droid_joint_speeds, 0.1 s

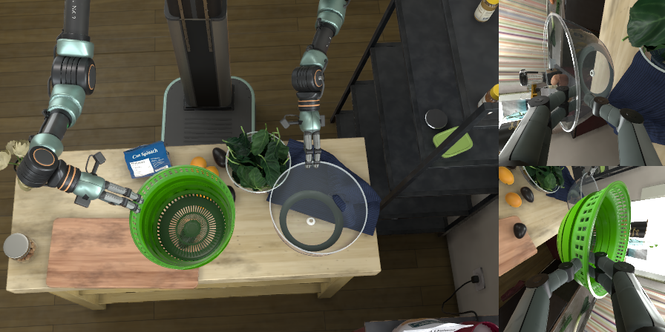R joints 59 4 60 57 -97 -59, 701 -82 1334, 20 81 -56, 14 54 83, 0, tips 0 -8 144, 12 8 147, -12 8 147. L joints -22 38 122 1 -39 42, 517 362 1122, 88 6 -47, -46 -9 -88, 3, tips 0 12 142, 12 -8 146, -12 -8 146. Torso joints 930. Camera 1072 192 2655, -33 0 -94, -1 100 0

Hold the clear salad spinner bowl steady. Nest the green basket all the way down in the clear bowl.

[0.35, -0.41, -0.36, -0.26, -0.12, -0.08, 1.00, 0.000, 0.000, 0.000, 0.000, 0.000, 0.000, 0.000, 0.000, 0.000, 0.38, -0.77, 0.42, -0.07, -0.86, -0.73, 1.00, 0.000, 0.000, 0.000, 0.000, 0.000, 0.000, 0.000, 0.000, 0.000, 0.000]
